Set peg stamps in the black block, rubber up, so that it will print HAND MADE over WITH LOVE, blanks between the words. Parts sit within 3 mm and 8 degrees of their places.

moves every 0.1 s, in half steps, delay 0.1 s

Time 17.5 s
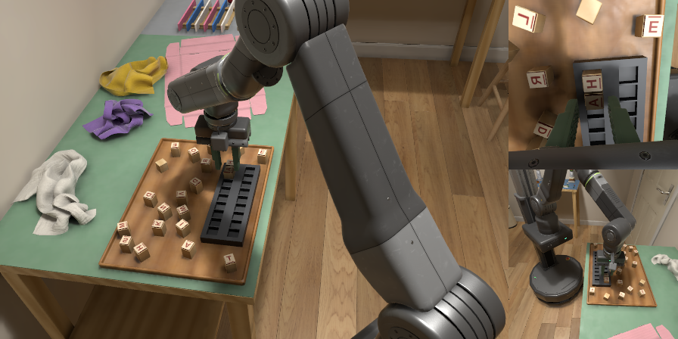C543 R476673439500600500599500487032e509555376

R435492450500446500500
R413498434500426500500
R405502427500418500500
R406506429500420500500
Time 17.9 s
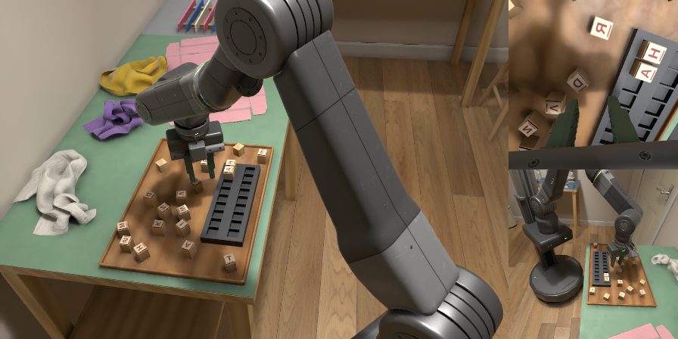C543 R462672428500600500595500530032e504555370

R418514438500430500500
R436518452501444502500
R462514470499464503500
R483506484498482501500
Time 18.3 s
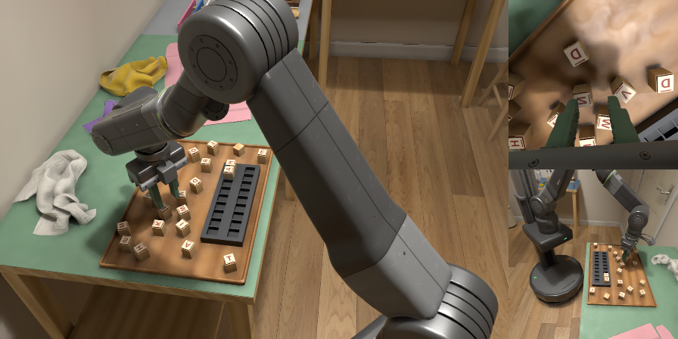C543 R445675416500600501570499571032e495558364

R495500494
hold
hold
R503512501
R503524501
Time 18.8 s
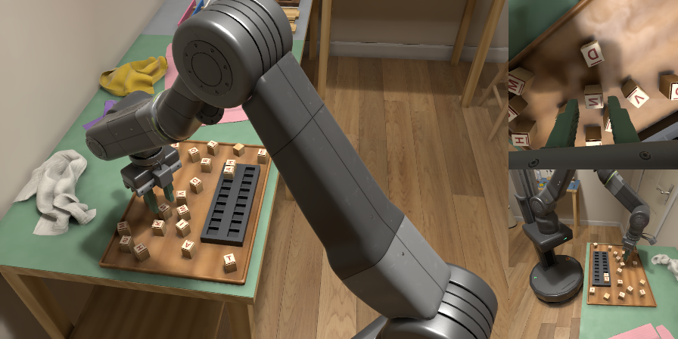C543 R443676415500600500567500574032e493558363

R503526501
R503518501500500500468
R504510498
hold
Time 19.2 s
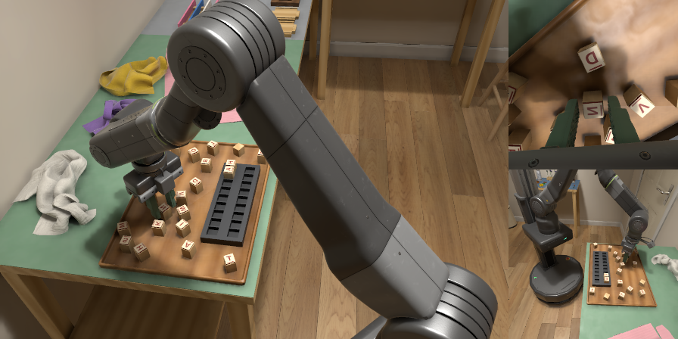C543 R443681415500600500567500574032e491561365

R502500499
hold
hold
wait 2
R502474499
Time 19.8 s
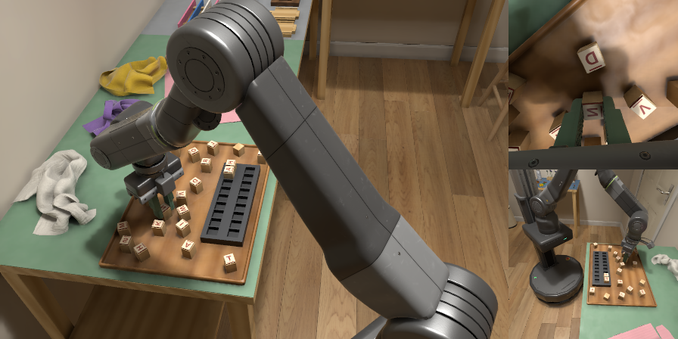C543 R444682415500600500567500574021e491561365

R504450500501502502500
R513442504501510502500
R527452513500520500500
R554468531500544500500
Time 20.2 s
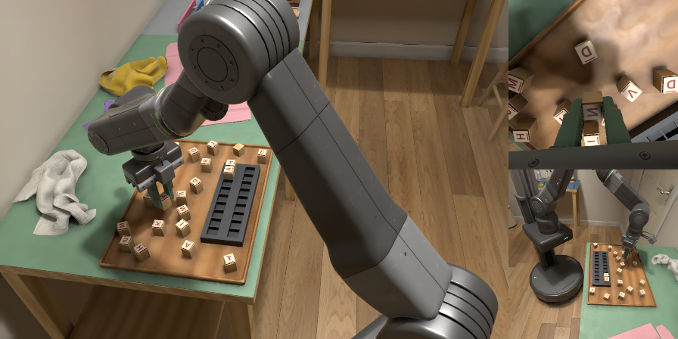C543 R446671416500600500573500569021e496556363

R581482546500570500500
R600492557500584500500
R603498558499588498500
R590504551500578500500
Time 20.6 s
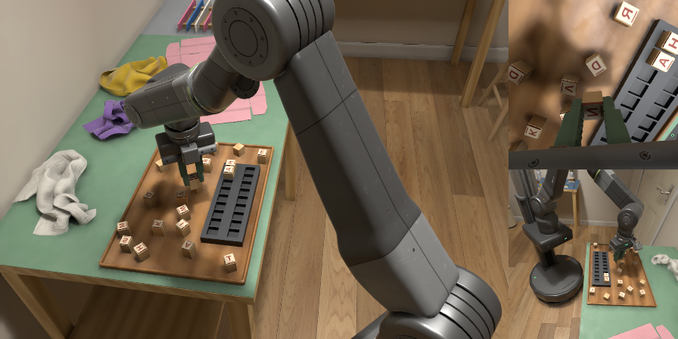C543 R463669426500600500597500524021e504553366

R574508541502564499500
R547506526502540499500
R523502511500520500500
R508500503
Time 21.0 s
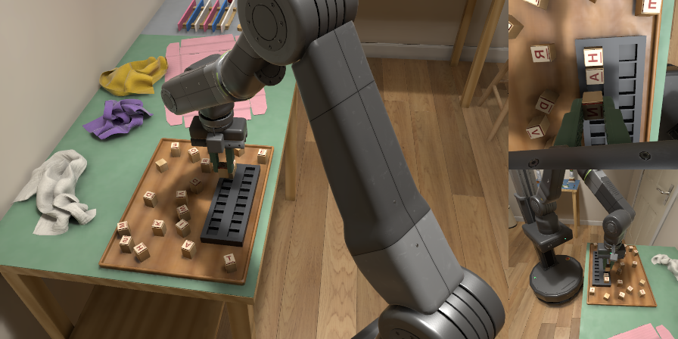C543 R477671434500600500599500484021e510552372

hold
hold
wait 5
R501516497
R501534497
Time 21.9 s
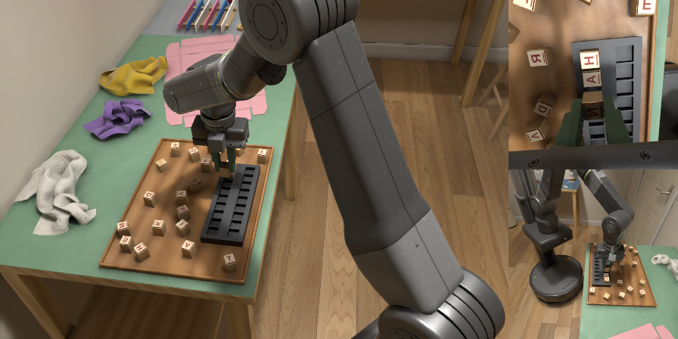C543 R477671435500600500598500482021e511552372

R499536498
R499526498
R502520499
R502514499500500500511
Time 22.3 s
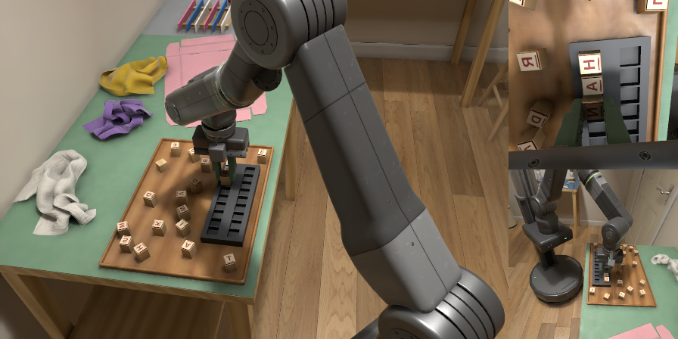C543 R477678434500600500598500482021e508556375

hold
hold
R502500499
hold
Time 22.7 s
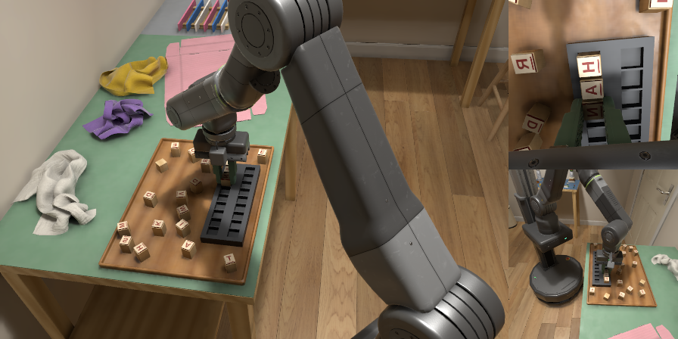C543 R477680434500600500598500482032e507556376

hold
hold
hold
R499474498
R495454498500506500500
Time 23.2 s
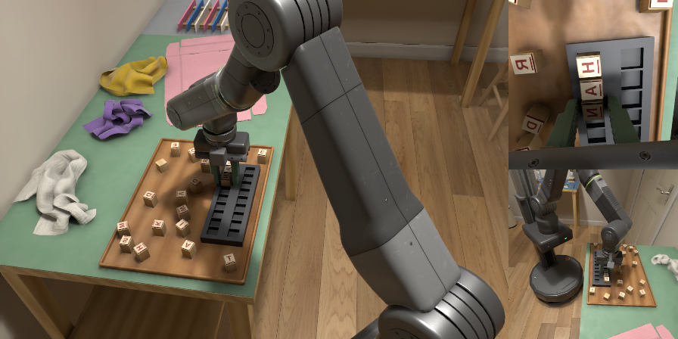C543 R477678434500600500598500482032e508555375

R476458496500522500500
R453480496500542500500
R433500496500560500500
R426514495500566500500
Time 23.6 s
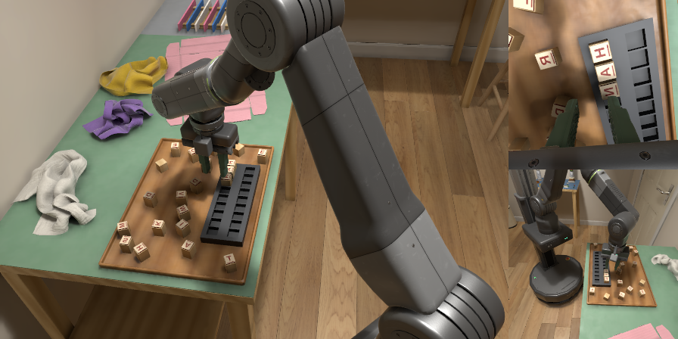C543 R469672434500600500592500460032e507554373

R445518496500550500500
R471514496500528500500
R490506498
R499502498501502502500
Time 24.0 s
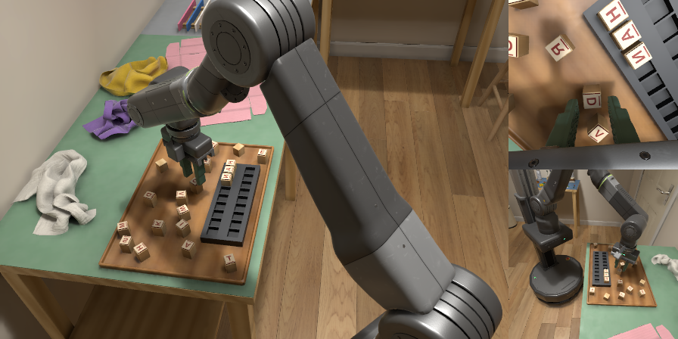C543 R459676433501600500575499433032e500559374

hold
hold
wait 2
R503510501
R503522501
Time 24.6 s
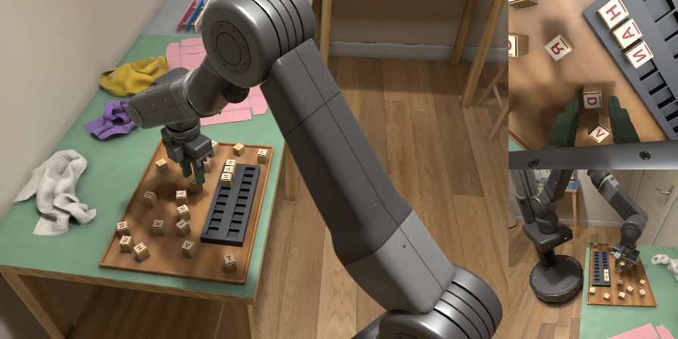C543 R459676433500600500574500433032e500559374

R503524501
R502518499500500500468
R502512499
hold
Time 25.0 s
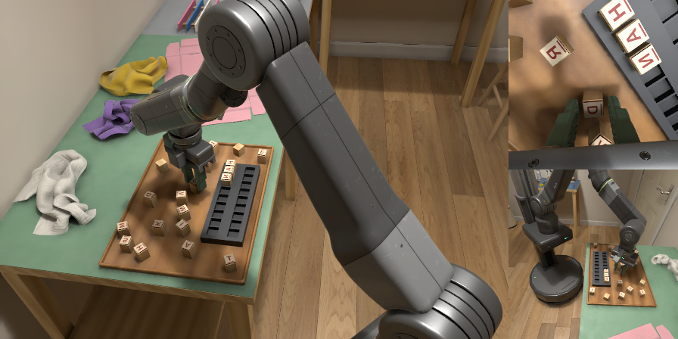C543 R459681434500600500574500433032e498562375

R502500499
hold
hold
hold
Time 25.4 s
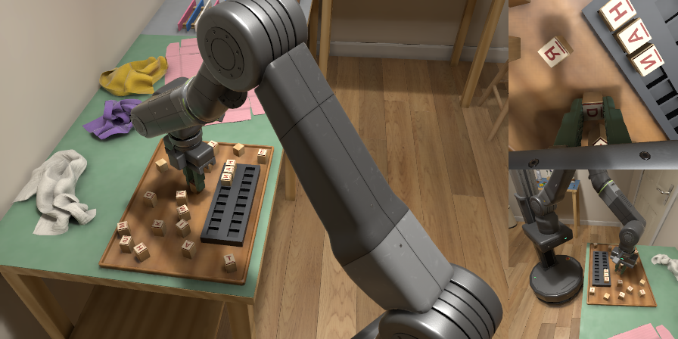C543 R459682434500600500574500433021e498562376

hold
R501474497
R504450498
R510442497500494500500
R520452495500482500500
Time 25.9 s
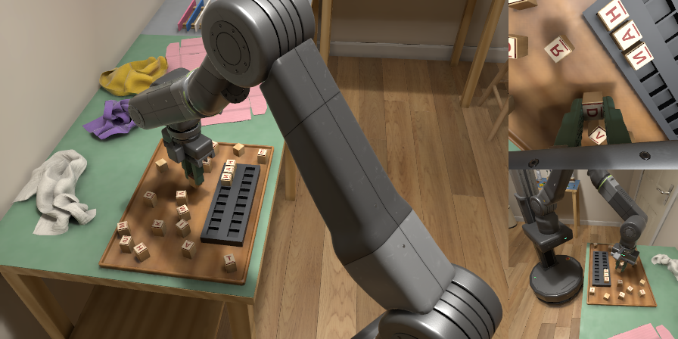C543 R460674434500600500576500435021e501558373

R540468487500462500500
R560482481500446500500
R564496481500444500500
R556506483500450500500
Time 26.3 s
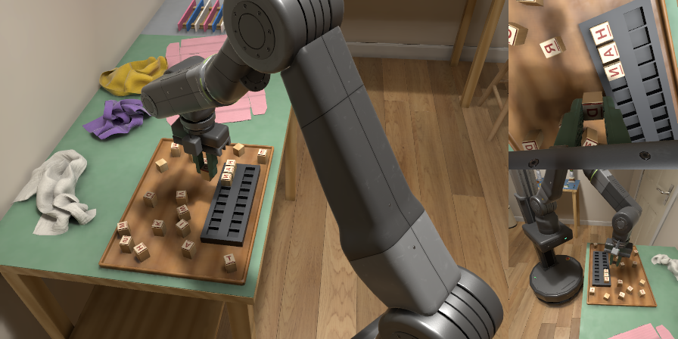C543 R469669431500600500592500460021e507553370

R537508488499466498500
R519504493499482498500
R507502496
R502498499500498500500
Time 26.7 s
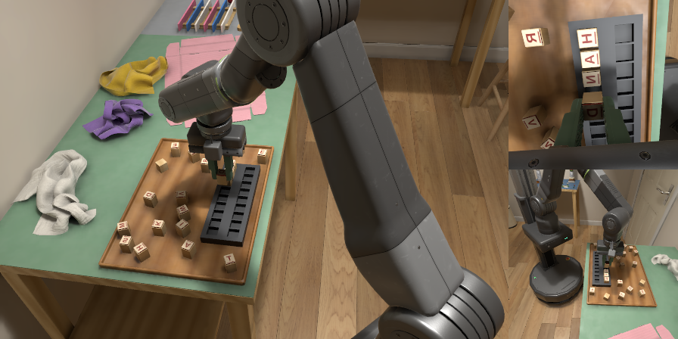C543 R476671429500600500598500481021e511551369

R502498499
hold
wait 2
R500516500
R500532500
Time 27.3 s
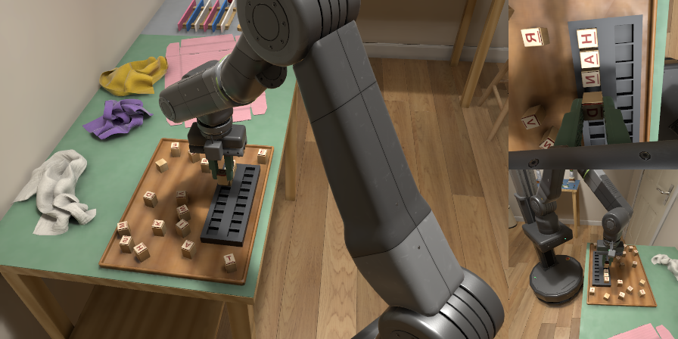C543 R476671429500600500598500482021e511550369

R501534497
R501526497
R502520499
R502514499501500502511
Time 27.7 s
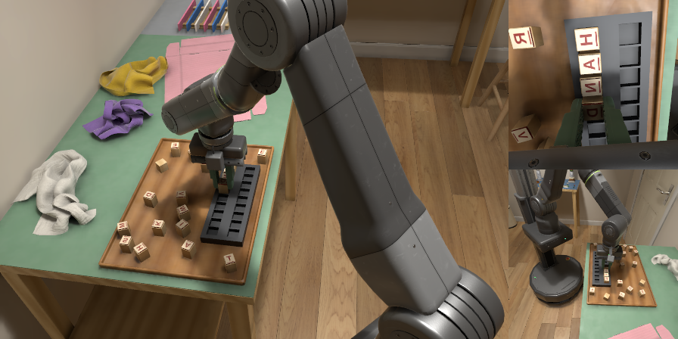C543 R476678429501600500598499482021e508553372

R502508499
hold
hold
hold
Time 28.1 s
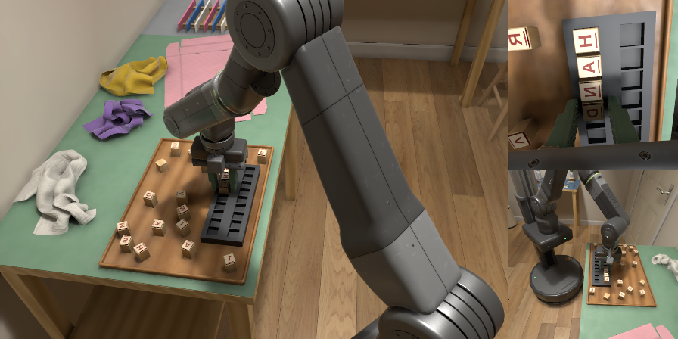C543 R476680429500600500598500482032e507554373

hold
R501474497
R496454502500498500500
R479458513500486500500
R457478526500470500500
